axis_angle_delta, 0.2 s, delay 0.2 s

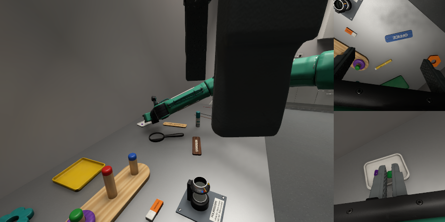R 775 -704 42, 52 -69 -50, -79 -61 1, 9. L 575 55 400, 0 0 -100, 0 100 0, 110. Base. Camera 599 165 416, 5 -94 -35, -100 -4 -5

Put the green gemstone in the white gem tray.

right position: 1.2 -1.9 -1.8; rotation: 0.65 -0.38 0.65 0.1; gripper: 0.6
left position: 0.1 0.0 0.0
base: 0.0 0.0 0.0
